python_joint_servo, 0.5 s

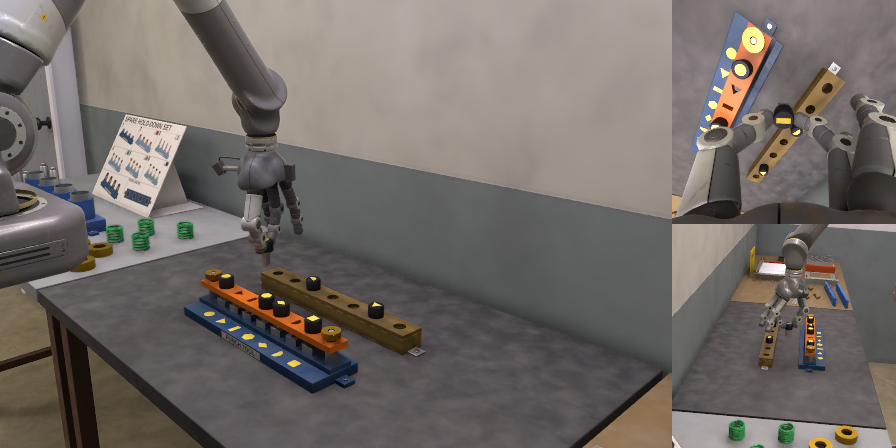R joints -10 31 -7 114 -3 40 -38, 555 36 998, 2 0 -100, 89 45 2, 24, tips 0 -25 175, 30 95 176, 0 22 177, -30 95 176. Torso joints 879. Camera -182 -915 1382, 67 69 -29, 71 -70 0
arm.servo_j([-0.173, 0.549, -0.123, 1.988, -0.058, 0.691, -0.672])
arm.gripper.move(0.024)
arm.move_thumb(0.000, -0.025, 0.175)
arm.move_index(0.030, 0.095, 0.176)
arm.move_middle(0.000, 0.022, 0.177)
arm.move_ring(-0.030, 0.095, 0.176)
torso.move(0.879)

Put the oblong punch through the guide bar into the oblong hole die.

arm.servo_j([-0.158, 0.460, -0.212, 2.189, 0.049, 0.576, -0.458])
arm.gripper.move(0.009)
arm.move_thumb(0.000, -0.013, 0.171)
arm.move_middle(0.000, 0.003, 0.170)
